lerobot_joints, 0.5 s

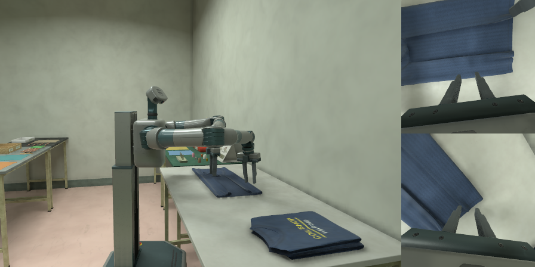R joints 99 42 -101 99 -89 80 5, 652 -238 81, 10 2 -99, 79 -61 7, 41. L joints 99 1 -94 107 97 -84 119, 443 -119 96, 0 1 -100, 23 -97 -1, 42. Torso joints 611. Base. Camera 304 -1769 520, 4 99 -11, 100 -3 1
{"right_j1.pos": 98.7, "right_j2.pos": 42.0, "right_j3.pos": -100.6, "right_j4.pos": 99.1, "right_j5.pos": -89.0, "right_j6.pos": 80.1, "right_j7.pos": 4.5, "right_grip.pos": 32, "left_j1.pos": 98.9, "left_j2.pos": 0.8, "left_j3.pos": -94.3, "left_j4.pos": 106.5, "left_j5.pos": 97.3, "left_j6.pos": -83.8, "left_j7.pos": 118.6, "left_grip.pos": 33, "t1.pos": 611.3, "forward.pos": 0.0, "left.pos": 0.0, "turn_left.pos": 0.0}

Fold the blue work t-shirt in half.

{"right_j1.pos": 97.5, "right_j2.pos": 37.3, "right_j3.pos": -100.7, "right_j4.pos": 91.0, "right_j5.pos": -86.3, "right_j6.pos": 82.3, "right_j7.pos": 23.5, "right_grip.pos": 35, "left_j1.pos": 97.0, "left_j2.pos": -10.1, "left_j3.pos": -95.0, "left_j4.pos": 90.6, "left_j5.pos": 96.7, "left_j6.pos": -84.0, "left_j7.pos": 113.0, "left_grip.pos": 38, "t1.pos": 611.5, "forward.pos": 0.0, "left.pos": 0.0, "turn_left.pos": 0.0}
